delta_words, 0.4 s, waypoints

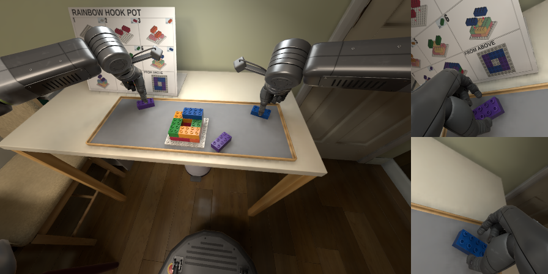R 195 338 385, 0 100 0, 47 0 88, 25, tips 15 19 124, 15 75 125, 6 43 74, -10 40 66, -21 39 59. L -240 326 450, 0 100 0, 33 0 -94, 24, tips 15 -20 124, 15 -74 126, 7 -44 74, -10 -41 66, -22 -39 59. Base. Head 6 39. Camera 1199, -2 80 60, 100 3 0

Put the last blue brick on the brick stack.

R down 11 away 1 tipaway 0 open 1t500500500i500500500m500500501r500500500l500500500 L right 0 open 1t500499500i500499500m500500500r500500500l500500499 B500500500 E500500
